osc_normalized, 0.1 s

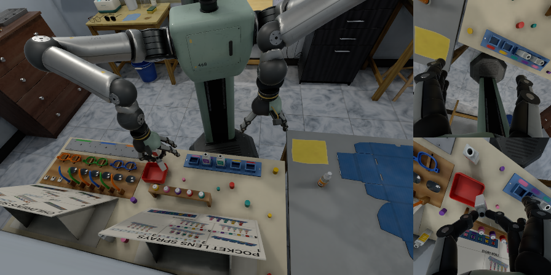R 428 -288 911, -1 2 -100, -27 96 2, 11, tips 0 -16 145, 23 78 145, 0 13 146, -23 77 145. L 416 120 981, 0 0 -100, 0 -100 0, 126, tips 0 76 145, 23 -74 147, 0 -74 147, -23 -74 147. Base. Camera 866 -66 1557, -61 -3 -79, 11 99 -12

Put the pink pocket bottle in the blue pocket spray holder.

[-0.048, 0.105, -0.020, 0.008, 0.000, 0.233, 1.00, 0.000, 0.000, 0.000, 0.000, 0.000, 0.000, 0.000, 0.000, 0.000, 0.000, 0.000, 0.000, 0.000, 0.000, 0.000, 0.000, 0.000, 0.000, -1.00, 0.000, 0.000, 0.000, 0.000, 0.000, 0.000, 0.000, 0.000, 0.000, 0.000, 0.000, 0.000, 0.000, 0.000, 0.000]
